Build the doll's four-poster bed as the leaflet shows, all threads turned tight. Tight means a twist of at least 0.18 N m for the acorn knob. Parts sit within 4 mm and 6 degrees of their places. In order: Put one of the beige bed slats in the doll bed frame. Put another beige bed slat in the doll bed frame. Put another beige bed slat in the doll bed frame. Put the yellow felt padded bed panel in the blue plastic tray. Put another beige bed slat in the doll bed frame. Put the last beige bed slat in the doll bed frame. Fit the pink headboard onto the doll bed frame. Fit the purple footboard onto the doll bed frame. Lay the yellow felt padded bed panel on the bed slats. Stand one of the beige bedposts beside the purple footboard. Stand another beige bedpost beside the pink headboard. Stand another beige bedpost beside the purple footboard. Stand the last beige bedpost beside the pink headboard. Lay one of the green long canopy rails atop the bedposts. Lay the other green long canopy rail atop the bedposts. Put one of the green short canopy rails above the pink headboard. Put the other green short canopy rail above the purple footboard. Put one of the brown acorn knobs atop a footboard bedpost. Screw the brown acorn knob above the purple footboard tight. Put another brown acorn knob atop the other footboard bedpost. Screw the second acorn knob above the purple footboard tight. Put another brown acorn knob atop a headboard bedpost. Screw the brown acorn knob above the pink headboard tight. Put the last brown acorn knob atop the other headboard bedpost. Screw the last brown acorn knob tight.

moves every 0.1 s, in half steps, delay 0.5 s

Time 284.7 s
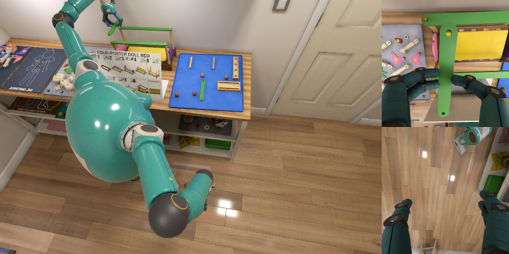C560 R504741300500600500497500600126t500425646i512574647m488574647e482621262 L368683550500600500597500477018t500518629i512483630m488483630e334636485

hold
L495514512500496500500
L489532526499492498500
L484546538499490498500
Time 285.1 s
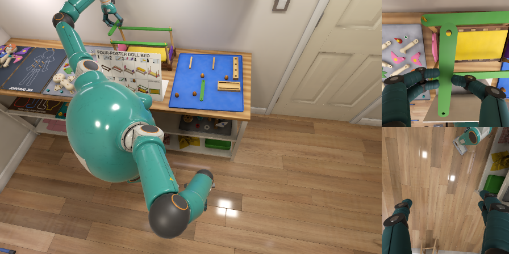C560 R504741300500600500497500600126t500425646i512574647m488574647e482621262 L368683550500600500597500477018t500518629i512483630m488483630e334636485

L484548543499490498500
L487540533500492500500
L492530521502494499500
L497516509
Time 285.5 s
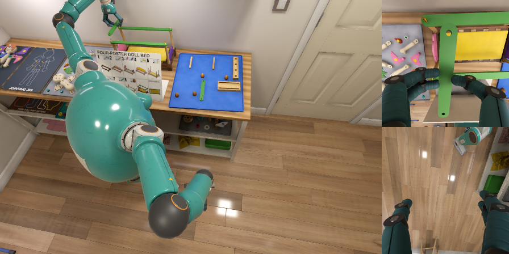C560 R504741300500600500497500600126t500425646i512574647m488574647e482621262 L367685552500600500598500479018t500518629i512483630m488483630e335638486

hold
hold
hold
hold
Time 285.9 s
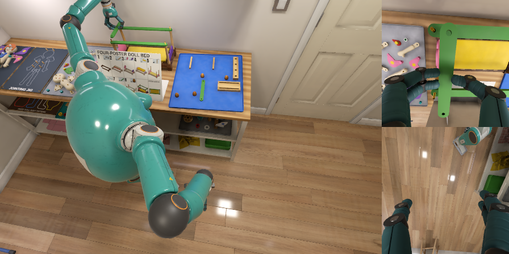C560 R504741300500600500497500600126t500425646i512574647m488574647e482621262 L364695560501600500599498486018t500518629i512483630m488483630e339643489

L482500503
L469502507499500498500
L473506506
L484510503
L492506500
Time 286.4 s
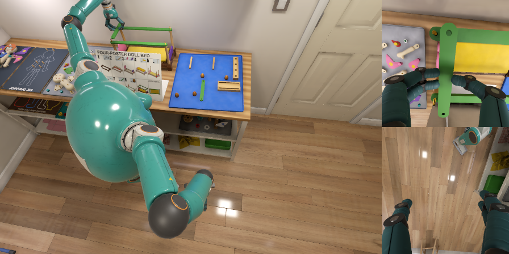C560 R504741300500600500497500600126t500425646i512574647m488574647e482621262 L364696560502600500599498487018t500518629i512483630m488483630e339643489

hold
hold
hold
L502502499
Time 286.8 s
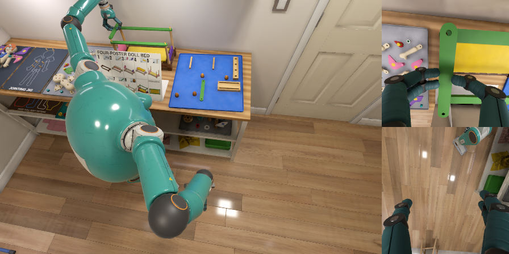C560 R504741300500600500497500600126t500425646i512574647m488574647e482621262 L359697561502600500599498487018t500518629i512483630m488483630e338643489

L502506501
L501508502
L500508500
L500508500
L500508500
L500506500
